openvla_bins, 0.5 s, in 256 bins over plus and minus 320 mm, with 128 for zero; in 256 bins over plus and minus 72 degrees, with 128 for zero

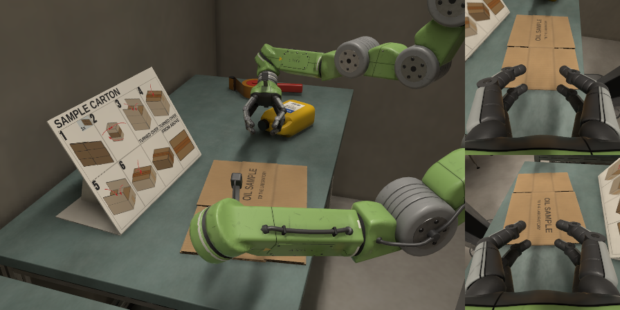R 87 -79 1277, -12 88 -46, -99 -6 13, 47, tips 18 -33 146, 18 30 146, -18 29 146, -18 -29 146. L 19 134 882, 13 10 99, 99 6 -14, 53, tips 18 34 146, 18 -34 147, -18 -34 147, -18 34 147. Base. Camera 651, -1 -88 -47

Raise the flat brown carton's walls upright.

127 154 138 138 128 127 107 128 128 128 128 128 128 128 128 128 128 128 128 128 151 143 119 127 130 107 128 128 128 128 128 128 128 128 128 128 128 128 128 128 128
